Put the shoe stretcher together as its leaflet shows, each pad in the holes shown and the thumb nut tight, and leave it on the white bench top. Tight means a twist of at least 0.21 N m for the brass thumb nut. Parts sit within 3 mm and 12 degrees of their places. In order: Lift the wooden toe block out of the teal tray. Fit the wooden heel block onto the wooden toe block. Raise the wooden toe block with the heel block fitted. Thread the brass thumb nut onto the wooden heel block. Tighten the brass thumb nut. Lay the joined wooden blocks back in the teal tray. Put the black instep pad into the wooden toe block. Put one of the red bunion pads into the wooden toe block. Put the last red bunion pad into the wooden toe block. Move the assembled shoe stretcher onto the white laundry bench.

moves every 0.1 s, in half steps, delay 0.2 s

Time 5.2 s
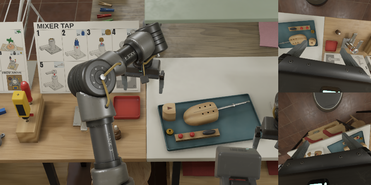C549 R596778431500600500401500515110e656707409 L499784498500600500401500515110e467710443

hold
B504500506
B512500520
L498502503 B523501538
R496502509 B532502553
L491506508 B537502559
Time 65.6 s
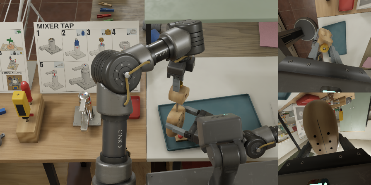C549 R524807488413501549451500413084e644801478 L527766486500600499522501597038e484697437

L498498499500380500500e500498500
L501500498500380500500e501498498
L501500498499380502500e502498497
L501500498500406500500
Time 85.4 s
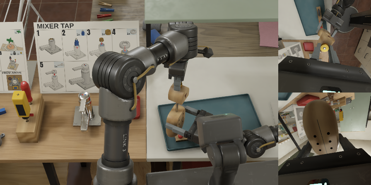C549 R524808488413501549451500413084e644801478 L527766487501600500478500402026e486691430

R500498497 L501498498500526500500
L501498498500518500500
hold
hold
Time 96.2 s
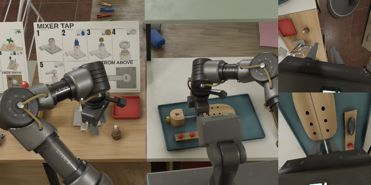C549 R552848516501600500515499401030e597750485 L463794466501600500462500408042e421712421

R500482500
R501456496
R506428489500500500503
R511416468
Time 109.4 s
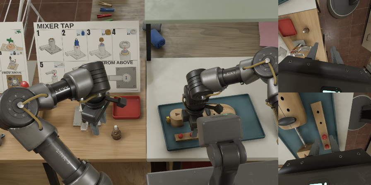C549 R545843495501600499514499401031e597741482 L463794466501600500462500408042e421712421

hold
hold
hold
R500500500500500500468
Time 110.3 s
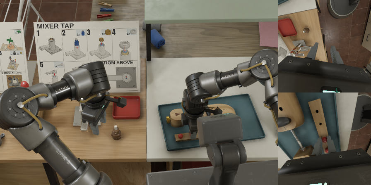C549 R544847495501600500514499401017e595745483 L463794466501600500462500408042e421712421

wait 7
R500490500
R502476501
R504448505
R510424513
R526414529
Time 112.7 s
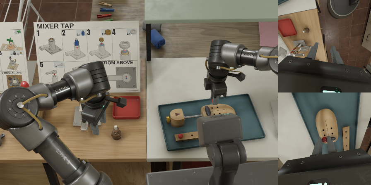C549 R566831523501600499514499401017e609738482 L463794466501600500462500408042e421712421

hold
hold
hold
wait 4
R498510499
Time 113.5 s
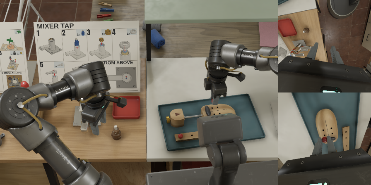C549 R566831522501600500514499401017e609738482 L463794466501600500462500408042e421712421

R497518500500500503500
R496526499
R497528500500498503500
R498522499
R500514500
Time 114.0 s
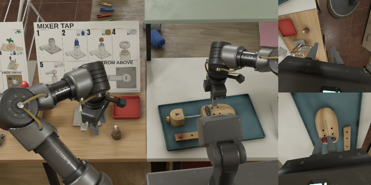C549 R566834522500600500514500401017e609740483 L463794466501600500462500408042e421712421

hold
R500502500
hold
hold
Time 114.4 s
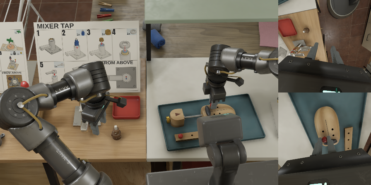C549 R566837522499600500515500401017e609743484 L463794466501600500462500408042e421712421

R501502498
R501506498
R500510500
R500512500
R500512500
R500512500
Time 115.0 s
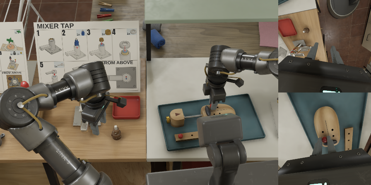C549 R566838522499600500515500401017e609743484 L463794466501600500462500408042e421712421

R500508500
R500504500
hold
hold
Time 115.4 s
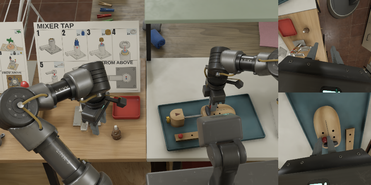C549 R566840522499600500515500401017e609745484 L463794466501600500462500408042e421712421

R500502500500500500510
R500502500500500500507
hold
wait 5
R501494498
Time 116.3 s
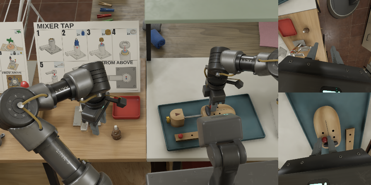C549 R566840522500600500515500401024e609745484 L463794466501600500462500408042e421712421

R501480498
R493460492
R483444480
R462446457498500499508
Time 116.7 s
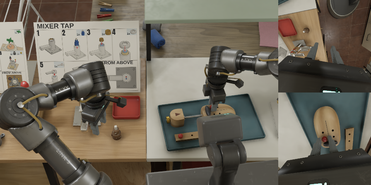C549 R566838522499600500515500401024e609744484 L463794466501600500462500408042e421712421

R436466428e472468487
R419486408500502497500e458478489
R414496401e450488490
R416508412e442502494
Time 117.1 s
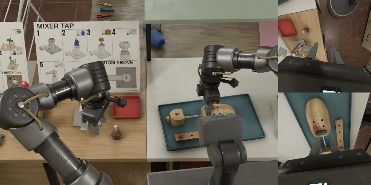C549 R557830512500600499515499401032e607737482 L463794466501600500462500408042e421711421

R418530432e434520498
R430542453
R446542472
R467528488
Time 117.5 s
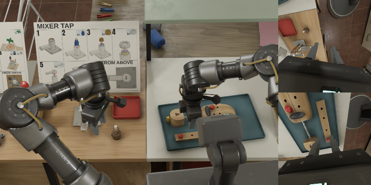C549 R540833496501600500514500401032e596737480 L463794466501600500462500408042e421711421

R486514495
hold
hold
hold
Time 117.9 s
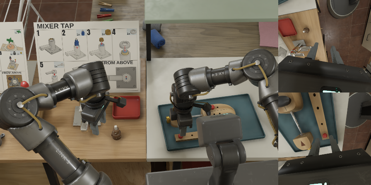C549 R534838493501600500514499401032e588742481 L463794466501600500462500408042e421711421

hold
hold
hold
hold
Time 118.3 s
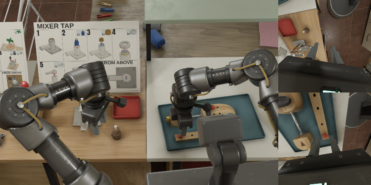C549 R534838493501600500514499401032e588742481 L463794466501600500462500408042e421711421

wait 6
R498512499
R497524498
R497538498
R498542499
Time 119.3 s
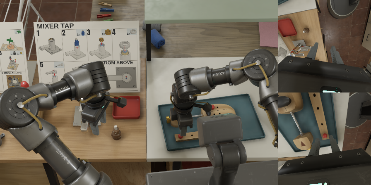C549 R534838493501600500514500401032e588742481 L463794466501600500462500408042e421711421

R498534499
R500522500
hold
hold
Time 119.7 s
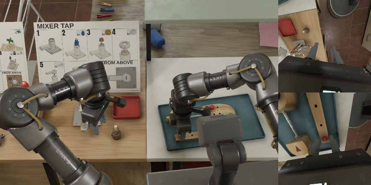C549 R533846493501600499514499401032e587748482 L463794466501600500462500408042e421712421

hold
R500500500500500500468
hold
hold
hold
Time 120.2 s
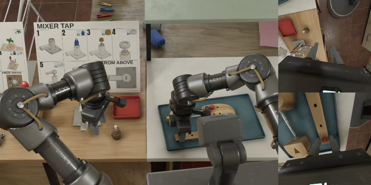C549 R533847493501600500514499401032e587749482 L463794466501600500462500408042e421712421

hold
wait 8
R500490500
R500476500
R506450502
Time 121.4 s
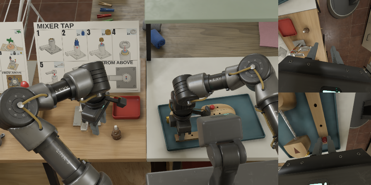C549 R533847493501600500514499401017e587749482 L463794466501600500462500408042e421712421

R515428506e520444487
R532416517
R553420527
R577446537
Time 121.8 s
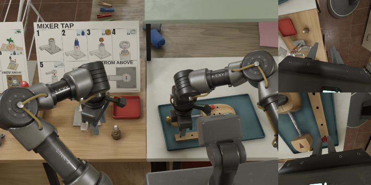C549 R534838494501600500514500401017e589743481 L463794466501600500462500408042e421711421

R597476544
R607496547
R606500549e580494500
R596506552e566498499
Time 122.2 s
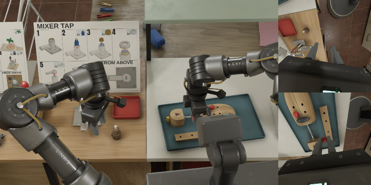C549 R548827500501600500514500401017e602734480 L463794466501600500462500408042e421712421

R582514551
R559518544
R538518536
R519510522
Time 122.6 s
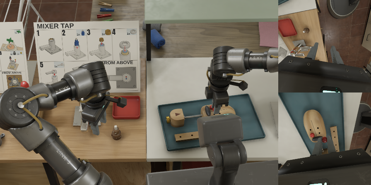C549 R568828510500600499514499401017e616734480 L463794466501600500462500408042e421712421

hold
R501500498
hold
hold
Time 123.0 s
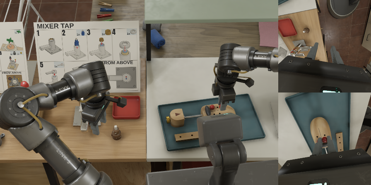C549 R573831515501600499514499401017e619737481 L463794466501600500462500408042e421712421

hold
hold
hold
hold
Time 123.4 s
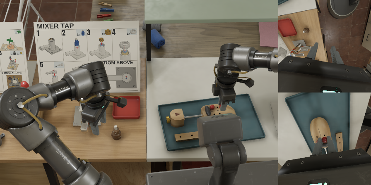C549 R573831515501600500514499401017e619737481 L463794466501600500462500408042e421712421

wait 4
R497508500
R497518500
R497526500
R499526502502500501500
R499522502
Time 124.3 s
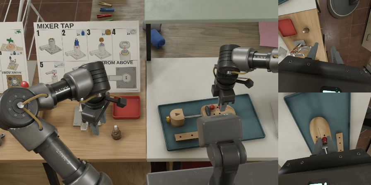C549 R573832515501600499514499401017e618738482 L463794466501600500462500408042e421712421

R500514500
R500506500
hold
hold
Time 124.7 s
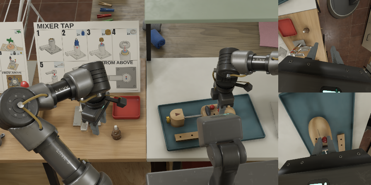C549 R572837515500600500514500401017e618741483 L463794466501600500462500408042e421712421

hold
R500504500
R500510500
R500512500
R500512500
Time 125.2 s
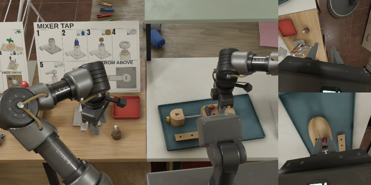C549 R572838516500600500514500401017e618741483 L463794466501600500462500408042e421712421

R501512498
R501512498
hold
R500504500
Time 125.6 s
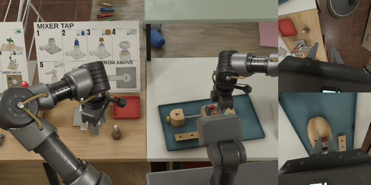C549 R572840515500600500514500401017e618743483 L463794466501600500462500408042e421712421

hold
hold
R500500500
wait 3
R500500500500500500510
R500500500500500500507
hold
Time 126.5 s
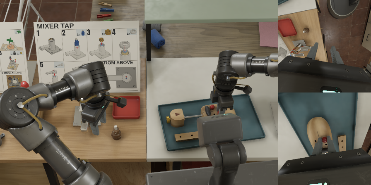C549 R572840515500600500514500401017e618743484 L463794466501600500462500408042e421712421

hold
R500496500
R500488500
R497472500502500501500
R493454500509500502500
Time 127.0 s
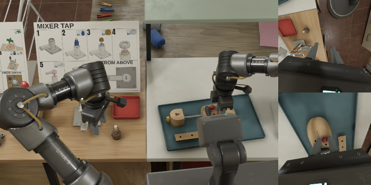C549 R572840515500600500514500401024e618743484 L463794466501600500462500408042e421712421

R481450496525500503500
R461468496549500504500
R444494495560500507500
R430514503551500508500e452502504
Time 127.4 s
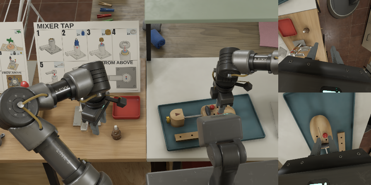C549 R571833515499600507514507401024e620738482 L463794466501600499462500408042e421712421

R430524510531500505500
R442526514513500502500
R460520513
hold
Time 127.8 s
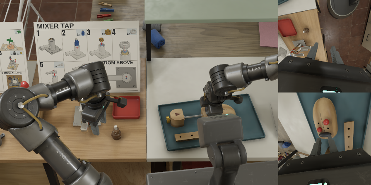C549 R558834516495592540513540409024e613738482 L463794466501600500462500408042e421712421

R497502500
hold
hold
hold
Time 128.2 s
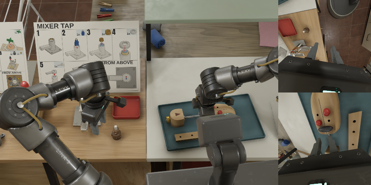C549 R553836517495591541513541410024e608740483 L463794466501600500462500408042e421712421

hold
hold
hold
hold
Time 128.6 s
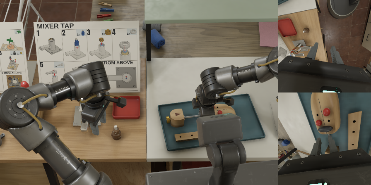C549 R553836517495591541513541410024e608740483 L463794466501600500462500408042e421712421

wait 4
R500500500
R500504500
R497516500
R496530499
R497544498
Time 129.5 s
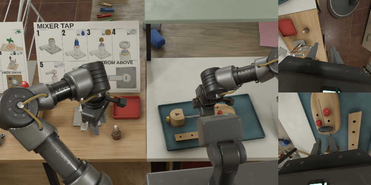C549 R553837518495591541513541410024e608740483 L463794466501600500462500408042e421712421

R498548499
R498538499
R500522500
hold
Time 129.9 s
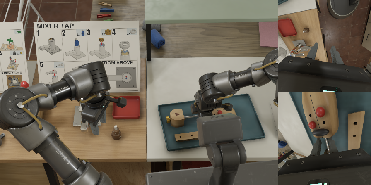C549 R553845517495591541513541410024e606746485 L463794466501600500462500408042e421712421

hold
R500498500502500501476
R500500500
hold
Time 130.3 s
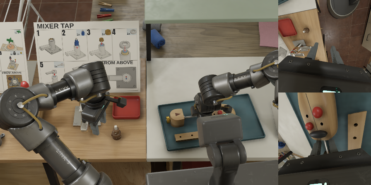C549 R553847517495591541513541410024e606748485 L463794466501600500462500408042e421712421

hold
hold
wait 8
R500490500e495486496
R500480500
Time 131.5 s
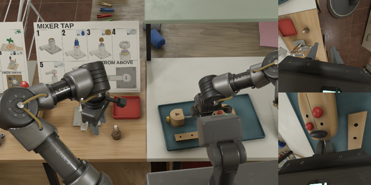C549 R553847517495591542513542410007e606749485 L463794466501600500462500408042e421712421

R498462506
R498454516
R494458545
R491478573
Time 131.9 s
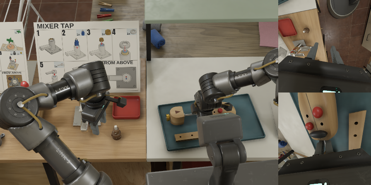C549 R552843518494591541513542410007e606745485 L463794466501600499462500408042e421711421

R486492592
R488500600501500498500e465524504
R486498602e456526502
R486500599e449532502
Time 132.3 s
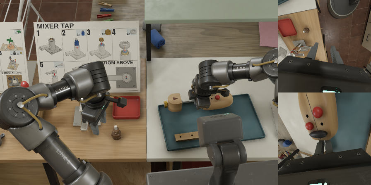C549 R550839533495591541513541410007e605745485 L463794466501600500462500408042e421711421

R489504589
R491514573501498498500
R495528544
R498538519e488550506
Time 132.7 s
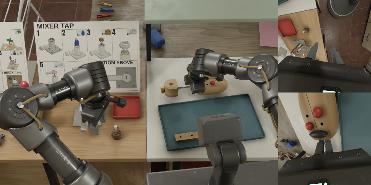C549 R548840552495591541513541410007e595752485 L463794466501600500462500408042e421712421

R500534503e501538506
R503520500e502524504
R501506498e500502500
hold
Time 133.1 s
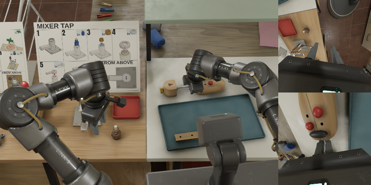C549 R548847556495591541514541410007e591761486 L463794466501600500462500408042e421711421

hold
hold
hold
hold
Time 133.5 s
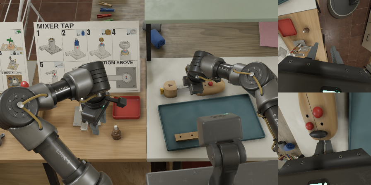C549 R548848556495591541514541410007e591762486 L463794466501600499462500408042e421712421

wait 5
R497498498
R494500498
R494502498
R496502499
R500498500
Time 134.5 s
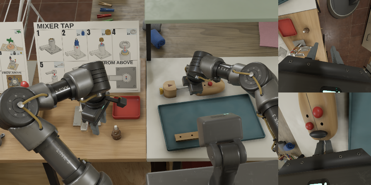C549 R547848556495591541514541410007e591762486 L463794466501600500462500408042e421711421

hold
R503498500
hold
hold
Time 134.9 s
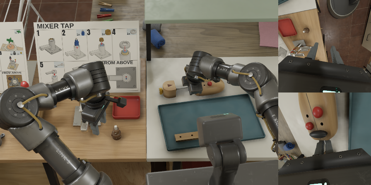C549 R547848556495591541514541410007e590762486 L463794466501600499462500408042e421712421

hold
R501498498500500500516
R501502498
hold
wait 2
